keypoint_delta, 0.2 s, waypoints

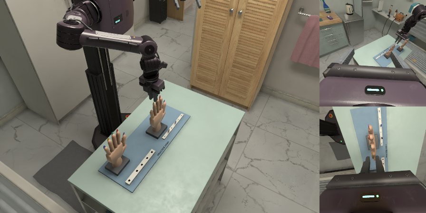R -33 834 877, 5 100 6, 81 -1 -59, 16. L 151 589 1316, 22 41 -89, -96 -5 -26, 110. Base. Camera 1107, 0 71 70, 100 0 0

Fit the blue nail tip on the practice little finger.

R501480499509500513506499487 L500500500499500500499500501 B500500500
